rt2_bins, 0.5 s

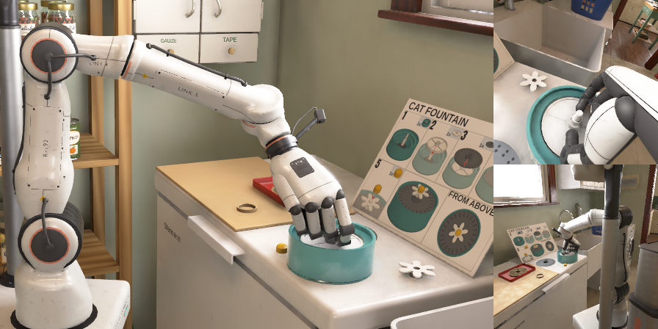R 610 -2 56, 29 13 -95, 42 -91 0, 23, tips 24 34 155, 24 94 156, 9 64 91, -14 59 81, -32 60 74. Base. Camera 441 -1340 596, 0 96 -28, 100 2 4

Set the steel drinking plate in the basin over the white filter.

0 131 165 170 131 122 116 212 129 131 128 128 128 128 128 127 135 127 126 134 129 125 134 128 128 128
